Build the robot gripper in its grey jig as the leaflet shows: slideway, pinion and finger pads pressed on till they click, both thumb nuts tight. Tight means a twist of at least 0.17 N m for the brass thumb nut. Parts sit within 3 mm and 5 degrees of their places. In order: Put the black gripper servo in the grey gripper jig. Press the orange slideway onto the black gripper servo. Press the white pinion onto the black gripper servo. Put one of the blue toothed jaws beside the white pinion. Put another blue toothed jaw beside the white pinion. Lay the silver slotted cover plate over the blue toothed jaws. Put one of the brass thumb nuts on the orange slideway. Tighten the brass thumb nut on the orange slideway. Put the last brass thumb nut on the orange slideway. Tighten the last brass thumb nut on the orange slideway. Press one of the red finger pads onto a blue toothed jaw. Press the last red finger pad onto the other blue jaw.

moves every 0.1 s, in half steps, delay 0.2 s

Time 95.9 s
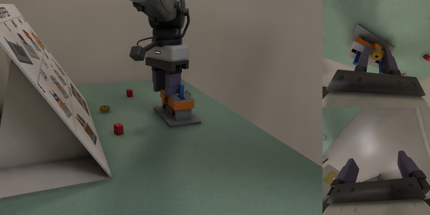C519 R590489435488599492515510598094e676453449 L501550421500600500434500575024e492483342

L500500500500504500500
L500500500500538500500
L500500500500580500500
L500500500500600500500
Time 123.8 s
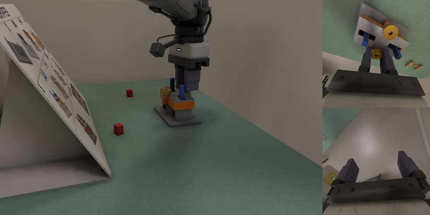C519 R590489435488599492515510598094e676453449 L514549425500600500446500584023e493485348

hold
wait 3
L499504498500548500500
L499504498500598500500
L499504498500616500500
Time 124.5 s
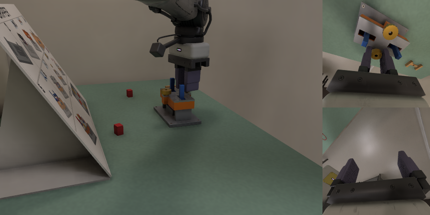C519 R590489435488599492515510598094e676453449 L514549425500600500450500587023e493485348

L499504498500616500500
Re499500498 L499504498500616500500e501496502
L499504498500616500500
L499504498500618500500
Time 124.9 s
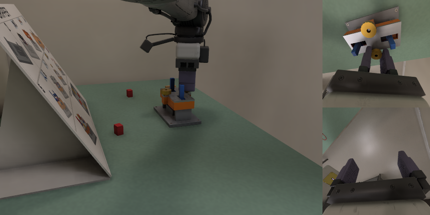C519 R590489435488599492515510598094e676453449 L514549425500600500544500590023e493486348

L499504498500618500500
L499504498500616500500e501498502
L499504498500616500500
L499504498500618500500
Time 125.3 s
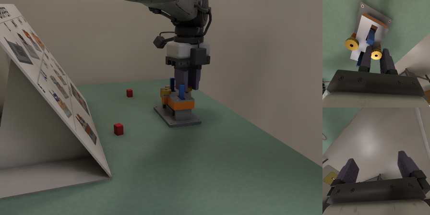C519 R590489435488599492515510598094e676453449 L514549425500600500594500534023e493485348

L499504498500618500500
L499504498500618500500e501498502
L499504498500618500500
L499504498500616500500
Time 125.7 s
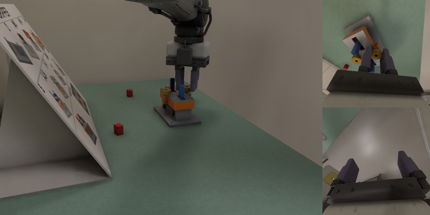C519 R590489435488599492515510598094e676453449 L514549425500600500579501439023e493485347

L499504498500616500500
L500504500498618501500e502496503
L500504500498616501500
L499504498499618498500
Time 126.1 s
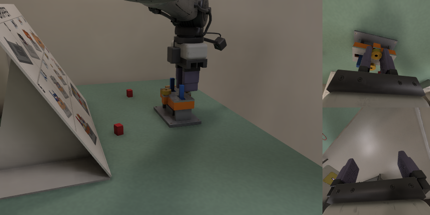C519 R590489435488599492515510598094e676453449 L514549425499600500504500400023e493485348

L499504498499616498500
L499504498498616501500e500500500
L500504500500616500500
L500504500500618500500
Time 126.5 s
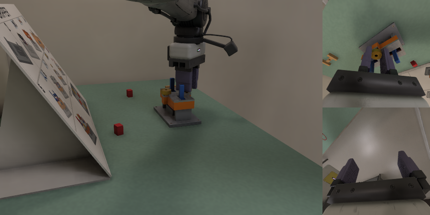C519 R590489435488599492515510598094e676453449 L514549425500600500433500426023e493486347

L499504498500610500500e501496502
L499504498498568501500
L499504498498524501500
hold
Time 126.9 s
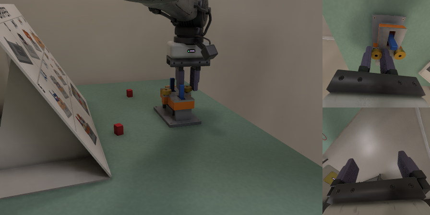C519 R590489435488599492515510598094e676453449 L514549425500600500400500498023e493485348

hold
L499504498500500500500
hold
hold
L500500500
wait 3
L500500500500500500510
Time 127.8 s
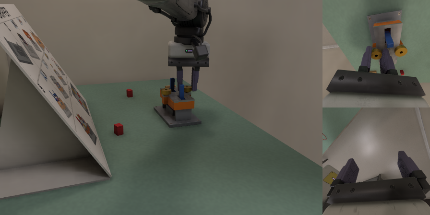C519 R590489435488599492515510598094e676453449 L514549425500600500400500502023e493485348

L500500500500500500509
hold
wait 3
L500500500500498500500
L499500498500466500500
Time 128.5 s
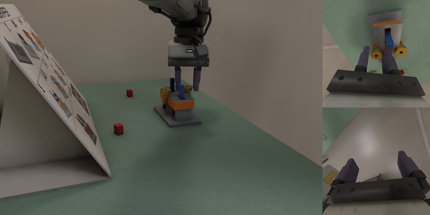C519 R590489435488599492515510598094e676453449 L514549425500600500400500502032e493485348

L499502498500418500500
L500502500500392500500
L500500500500386500500e501494502
L500500500500384500500
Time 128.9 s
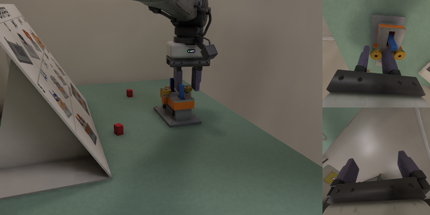C519 R590489435488599492515510598094e676453449 L514549425500600500412500453032e493486348

L500500500500384500500
L500502500500384500500
L500500500500384500500
L500498500500386500500e501494502
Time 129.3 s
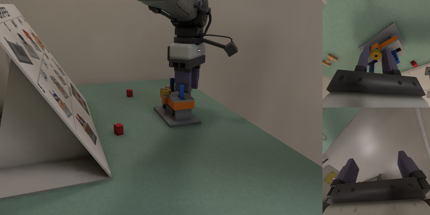C519 R590489435488599492515510598094e676453449 L514549425500600500470500405032e493486348

L500500500500386500500
L500500500500384500500
L499500498500384500500
L500500500501384502500
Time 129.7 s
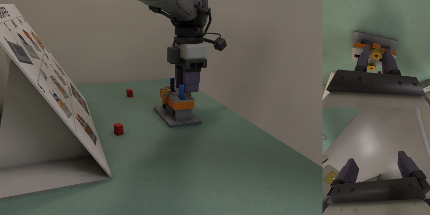C519 R590489435488599492515510598094e676453449 L514549425500600500563500423032e493485348

L500500500501384502500e501494502
L500500500500384500500
L500500500500384500500
L500500500500384500500
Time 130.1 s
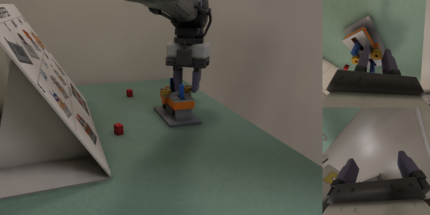C519 R590489435488599492515510598094e676453449 L514549424499600500599501489032e493485348

L500500500500384500500e500498500
L500500500500386500500
L500500500500386500500
L500500500500384500500
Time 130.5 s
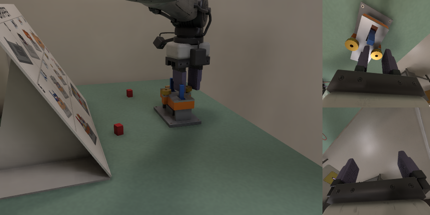C519 R590489435488599492515510598094e676453449 L514549424500600500571500570032e493485348

L500500500501384502500e501494502
L500500500501384502500
L500500500500386500500
L500500500500420500500
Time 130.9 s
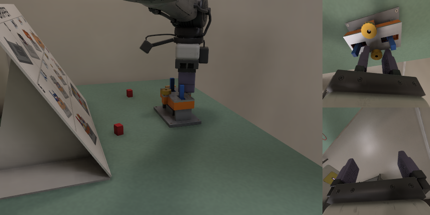C519 R590489435488599492515510598094e676453449 L514549425499600500480500598032e493485348

L500500500500468500500
hold
hold
L500500500500500500468
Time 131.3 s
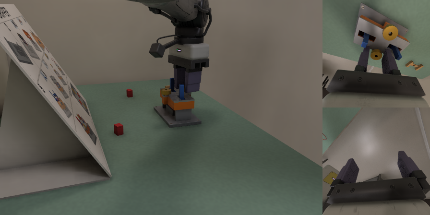C519 R590489435488599492515510598094e676453449 L514549424500600500447500585032e493486348

hold
hold
hold
hold
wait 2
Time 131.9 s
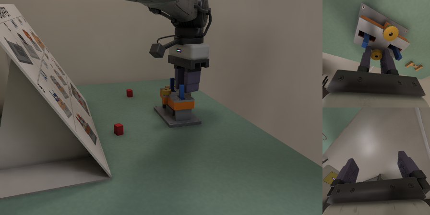C519 R590489435488599492515510598094e676453449 L514549424500600500447500585024e493486348

L500500500500532500500
L500500500500576500500
L500500500500600500500e501496502
L500500500500606500500
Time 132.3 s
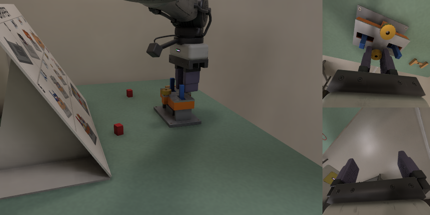C519 R590489435488599492515510598094e676453449 L514549425500600500482500598023e493486347

L500500500500606500500
L502500499500606500500
L502500499500606500500e501494502
L502500499499606498500
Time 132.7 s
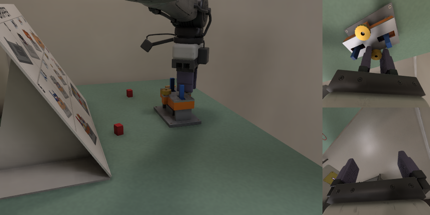C519 R590489435488599492515510598094e676453449 L514549425499600500559500581023e493486347

L500500500499608498500
L501500497500608500500
L501500497500606500500
L499500498498606501500e501494502
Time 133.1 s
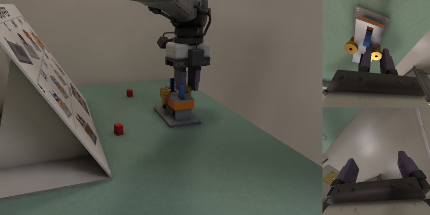C519 R590489435488599492515510598094e676453449 L514549425500600500597500522023e493486347

L499500498498606501500
L499500498500606500500
L499500498500606500500
L499500498498606501500
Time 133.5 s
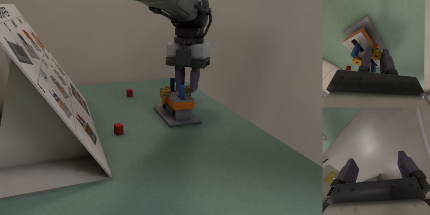C519 R590489435488599492515510598094e676453449 L514549425500600501577500436023e493486347

L499500498498606501500e500498500
L499502498500608500500
L499502498500608500500e501494502
L499502498498606501500
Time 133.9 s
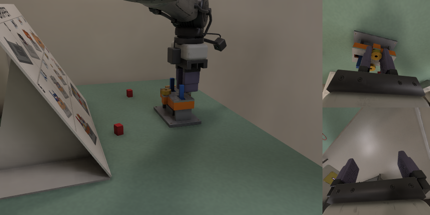C519 R590489435488599492515510598094e676453449 L514549425500600501517501401023e493486347

L499502498498606501500
L499500498498606501500
L499500498500606500500
L500500500498606501500e501496502
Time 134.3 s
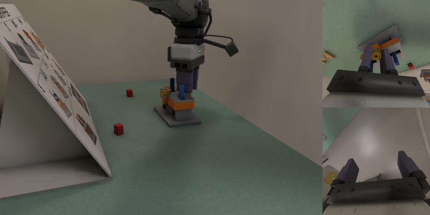C519 R590489435488599492515510598094e676453449 L514549424500600501432500427023e493486347

L500500500498606501500
L500500500497606499500
L500500500500574500500
L500500500500532500500
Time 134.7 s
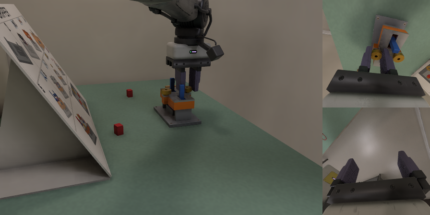C519 R590489435488599492515510598094e676453449 L514550424500600500401500489023e493486348

hold
hold
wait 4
L500500500500500500510
L500500500500500500509
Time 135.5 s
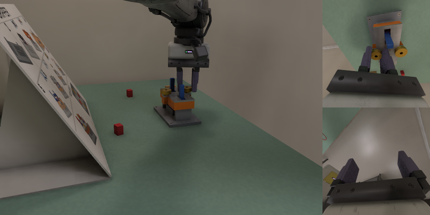C519 R590489435488599492515510598094e676453449 L514550424500600500400500503023e493486348

hold
hold
L500500500500494500500
L500500500500458500500e500496500
L500500500500418500500
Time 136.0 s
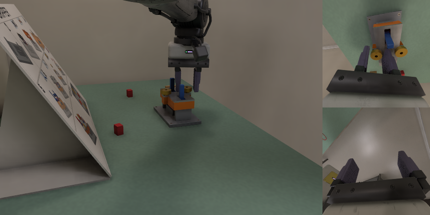C519 R590489435488599492515510598094e676453449 L514550424500600500400500501032e493486348

L500500500500398500500
L500500500500394500500e501496502
L500500500500394500500
L500500500500394500500
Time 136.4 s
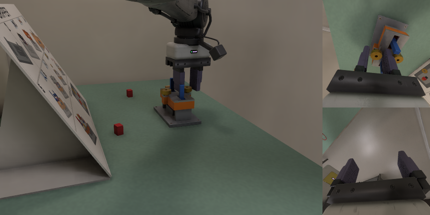C519 R590489435488599492515510598094e676453449 L514550424500600500417500444032e493485348

L499500498500394500500
L500500500500392500500
L500500500500394500500e501494502
L500500500500394500500
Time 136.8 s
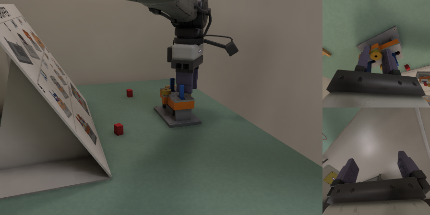C519 R590489435488599492515510598094e676453449 L514549424500600500484500401032e493486347

L500498500500394500500
L500500500500394500500
L500500500501394502500
L500500500501394502500e501494502
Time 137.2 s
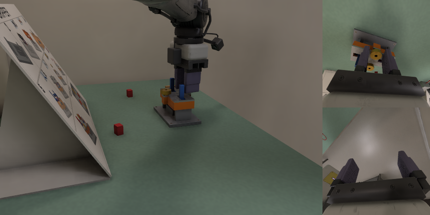C519 R590489435488599492515510598094e676453449 L514549424500600500569500427032e493486348

L500500500500392500500
L500498500500392500500
L500500500500394500500
L500500500500394500500
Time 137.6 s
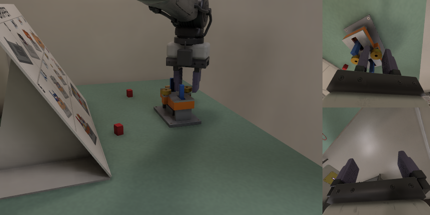C519 R590489435488599492515510598094e676453449 L514549424500600500600500490032e493485348

L500500500500394500500e500498500
L500500500500394500500
L500500500500392500500
L500500500500394500500e501498502
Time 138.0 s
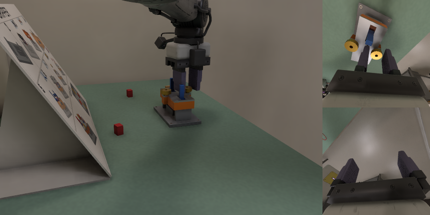C519 R590489435488599492515510598094e676453449 L514549424500600500568500573032e493486348

L500500500501394502500
L500500500501394502500
L500500500500394500500
L500500500500398500500e501494502
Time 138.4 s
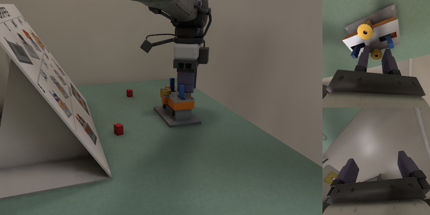C519 R590489435488599492515510598094e676453449 L514549424499600500504500600032e493486347

L500500500500434500500
L500498500500476500500
L500500500
hold
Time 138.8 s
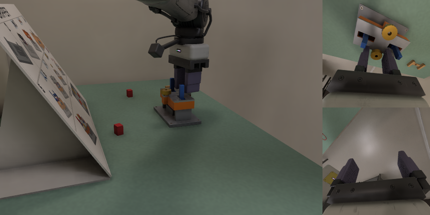C519 R590489435488599492515510598094e676453449 L514549424499600500447500585032e493485348

L500500500500500500468
L500500500
hold
hold
hold
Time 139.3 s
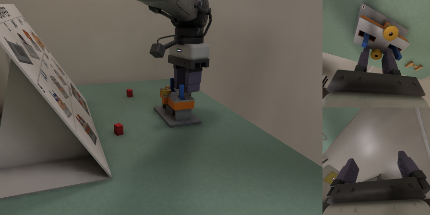C519 R590489435488599492515510598094e676453449 L514549424499600500446500584024e493485348

hold
L500500500500506500500
L500500500500542500500
L500500500500582500500
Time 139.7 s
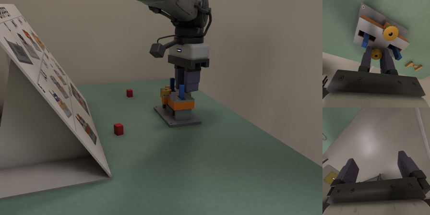C519 R590489435488599492515510598094e676453449 L514549424500600500448500585023e493485348

L500500500500602500500
L500500500500606500500
L500500500500606500500e501494502
L500500500499606498500
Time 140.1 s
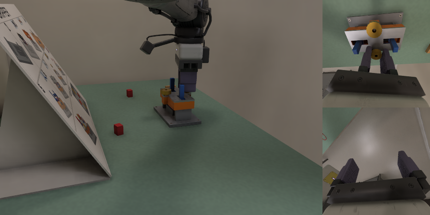C519 R590489435488599492515510598094e676453449 L514549425500600500526500597023e493486347

L500500500499608498500
L502500499500608500500
L501500497500606500500
L499500498500606500500e501494502
